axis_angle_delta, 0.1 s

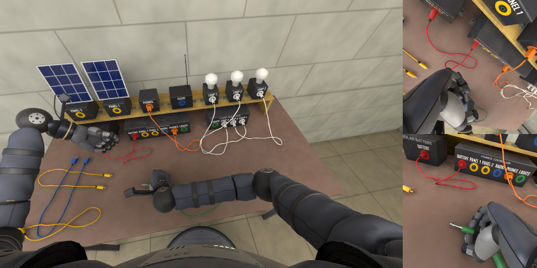R 351 209 -3, -1 42 -91, 100 4 1, 4, tips 18 33 106, 18 60 108, 6 44 74, -10 40 66, -21 40 59. L 457 305 186, 0 -97 -26, -24 -25 94, 7, tips 17 -31 106, 18 -63 108, 6 -44 74, -10 -41 66, -21 -39 59. Base. Head 0 53. Camera 124 0 656, 61 0 -80, 0 -100 0

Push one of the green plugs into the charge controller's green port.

right position: 0.1 0.0 -0.1; rotation: -0.63 -0.60 -0.49 0.1; gripper: 0.0; thumb: 0.0 0.1 0.0; index: 0.1 -0.5 0.0; middle: 0.0 0.0 0.0; ring: 0.0 0.0 0.0; little: 0.0 0.0 0.0
left position: 0.0 0.0 0.0; gripper: 0.7; thumb: 0.0 0.0 0.0; index: 0.0 0.0 0.0; middle: 0.0 0.0 0.0; ring: 0.0 0.0 0.0; little: 0.0 0.0 -0.1
base: 0.0 0.0 0.0
